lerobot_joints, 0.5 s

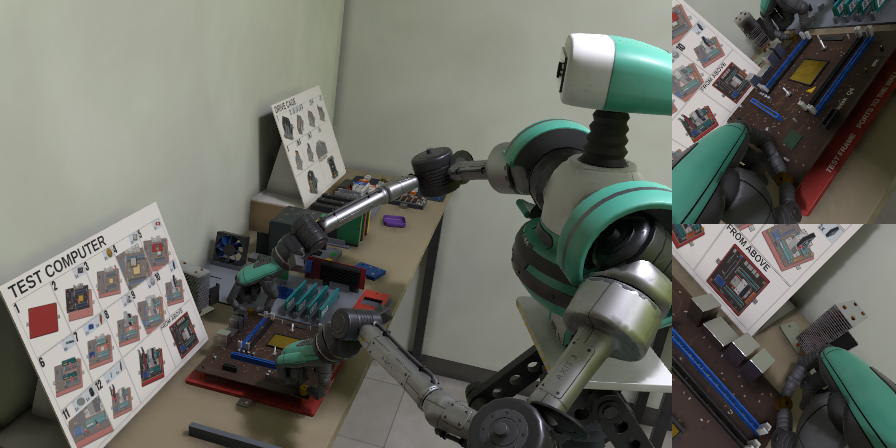R joints 67 51 -87 87 42 -44 55, 583 -247 851, 3 1 -100, 100 1 3, 3, tips 15 34 106, 19 60 108, 6 45 63, -10 42 56, -22 41 51. L joints 39 36 -62 106 34 -57 24, 452 21 851, 1 -2 -100, -78 62 -2, 3, tips 19 -34 106, 19 -60 108, 6 -45 63, -10 -42 57, -22 -42 51. Torso joints 318. Base. Camera 435 1057 1565, -1 -94 -35, -99 -3 10
{"right_j1.pos": 67.3, "right_j2.pos": 51.5, "right_j3.pos": -87.2, "right_j4.pos": 86.9, "right_j5.pos": 42.2, "right_j6.pos": -43.9, "right_j7.pos": 54.8, "right_grip.pos": 3, "right_thumb_x.pos": 14.9, "right_thumb_y.pos": 34.3, "right_thumb_z.pos": 105.9, "right_index_x.pos": 19.3, "right_index_y.pos": 59.8, "right_index_z.pos": 107.9, "right_middle_x.pos": 6.3, "right_middle_y.pos": 44.5, "right_middle_z.pos": 63.4, "right_ring_x.pos": -10.3, "right_ring_y.pos": 41.7, "right_ring_z.pos": 56.2, "right_little_x.pos": -21.6, "right_little_y.pos": 40.7, "right_little_z.pos": 51.3, "left_j1.pos": 39.4, "left_j2.pos": 35.7, "left_j3.pos": -61.7, "left_j4.pos": 106.3, "left_j5.pos": 34.0, "left_j6.pos": -57.2, "left_j7.pos": 23.9, "left_grip.pos": 3, "left_thumb_x.pos": 19.1, "left_thumb_y.pos": -34.1, "left_thumb_z.pos": 106.0, "left_index_x.pos": 18.8, "left_index_y.pos": -60.0, "left_index_z.pos": 108.2, "left_middle_x.pos": 6.4, "left_middle_y.pos": -44.6, "left_middle_z.pos": 62.9, "left_ring_x.pos": -10.4, "left_ring_y.pos": -41.6, "left_ring_z.pos": 56.5, "left_little_x.pos": -21.9, "left_little_y.pos": -41.5, "left_little_z.pos": 51.1, "t1.pos": 318.3, "forward.pos": 0.0, "left.pos": 0.0, "turn_left.pos": 0.0}

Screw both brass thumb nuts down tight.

{"right_j1.pos": 69.2, "right_j2.pos": 52.7, "right_j3.pos": -89.5, "right_j4.pos": 84.1, "right_j5.pos": 56.6, "right_j6.pos": -35.2, "right_j7.pos": 33.0, "right_grip.pos": 6, "right_thumb_x.pos": 15.1, "right_thumb_y.pos": 32.0, "right_thumb_z.pos": 105.9, "right_index_x.pos": 19.0, "right_index_y.pos": 61.9, "right_index_z.pos": 107.9, "right_middle_x.pos": 6.3, "right_middle_y.pos": 43.8, "right_middle_z.pos": 63.2, "right_ring_x.pos": -10.3, "right_ring_y.pos": 40.8, "right_ring_z.pos": 56.2, "right_little_x.pos": -21.7, "right_little_y.pos": 40.0, "right_little_z.pos": 51.3, "left_j1.pos": 35.3, "left_j2.pos": 31.8, "left_j3.pos": -59.9, "left_j4.pos": 108.5, "left_j5.pos": 19.2, "left_j6.pos": -66.4, "left_j7.pos": 41.2, "left_grip.pos": 6, "left_thumb_x.pos": 18.7, "left_thumb_y.pos": -31.7, "left_thumb_z.pos": 106.1, "left_index_x.pos": 18.3, "left_index_y.pos": -62.0, "left_index_z.pos": 108.2, "left_middle_x.pos": 6.4, "left_middle_y.pos": -44.5, "left_middle_z.pos": 62.8, "left_ring_x.pos": -10.3, "left_ring_y.pos": -41.8, "left_ring_z.pos": 57.4, "left_little_x.pos": -21.3, "left_little_y.pos": -40.9, "left_little_z.pos": 51.2, "t1.pos": 318.2, "forward.pos": 0.0, "left.pos": 0.0, "turn_left.pos": 0.0}
